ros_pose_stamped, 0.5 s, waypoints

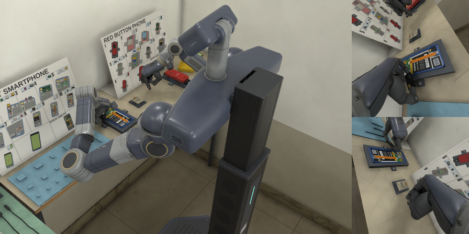R 484 -216 76, 0 0 -100, 77 64 0, 0, tips 21 44 80, 17 48 125, 6 44 74, -10 40 66, -22 39 60. L 531 47 30, 9 6 -99, -35 94 3, 26, tips 17 -19 107, 16 -75 108, 6 -44 64, -10 -43 57, -22 -41 52. Base. Camera -434 849 1078, 45 -62 -64, -79 -61 4
right_pose: {position: {x: 0.4835, y: -0.2156, z: 0.0758}, orientation: {x: 0.425, y: 0.905, z: -0.001, w: 0.000}}
right_gripper: {position: 0.0000}
right_thumb: {thumb_x: 0.0212, thumb_y: 0.0445, thumb_z: 0.0804}
right_index: {index_x: 0.0171, index_y: 0.0484, index_z: 0.1247}
right_middle: {middle_x: 0.0060, middle_y: 0.0436, middle_z: 0.0742}
right_ring: {ring_x: -0.0102, ring_y: 0.0401, ring_z: 0.0658}
right_little: {little_x: -0.0219, little_y: 0.0387, little_z: 0.0598}
left_pose: {position: {x: 0.5305, y: 0.0468, z: 0.0297}, orientation: {x: -0.176, y: 0.983, z: 0.023, w: 0.048}}
left_gripper: {position: 0.0256}
left_thumb: {thumb_x: 0.0165, thumb_y: -0.0189, thumb_z: 0.1066}
left_index: {index_x: 0.0162, index_y: -0.0747, index_z: 0.1080}
left_middle: {middle_x: 0.0062, middle_y: -0.0442, middle_z: 0.0643}
left_ring: {ring_x: -0.0100, ring_y: -0.0427, ring_z: 0.0571}
left_little: {little_x: -0.0217, little_y: -0.0408, little_z: 0.0523}
base: {forward: 0.0000, left: 0.0000, turn_left: 0.000}

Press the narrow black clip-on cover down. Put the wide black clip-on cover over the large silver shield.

right_pose: {position: {x: 0.4835, y: -0.2157, z: 0.0756}, orientation: {x: 0.425, y: 0.905, z: -0.001, w: 0.000}}
right_thumb: {thumb_x: 0.0212, thumb_y: 0.0446, thumb_z: 0.0805}
right_index: {index_x: 0.0168, index_y: 0.0490, index_z: 0.1245}
right_ring: {ring_x: -0.0102, ring_y: 0.0402, ring_z: 0.0657}
right_little: {little_x: -0.0218, little_y: 0.0387, little_z: 0.0597}
left_pose: {position: {x: 0.5591, y: -0.0092, z: 0.0300}, orientation: {x: -0.003, y: 1.000, z: 0.006, w: 0.020}}
left_gripper: {position: 0.0104}
left_thumb: {thumb_x: 0.0164, thumb_y: -0.0219, thumb_z: 0.1059}
left_index: {index_x: 0.0167, index_y: -0.0698, index_z: 0.1067}
left_middle: {middle_x: 0.0061, middle_y: -0.0444, middle_z: 0.0650}
left_ring: {ring_x: -0.0101, ring_y: -0.0430, ring_z: 0.0569}
left_little: {little_x: -0.0213, little_y: -0.0408, little_z: 0.0522}
base: {forward: 0.0001, left: 0.0000, turn_left: 0.000}
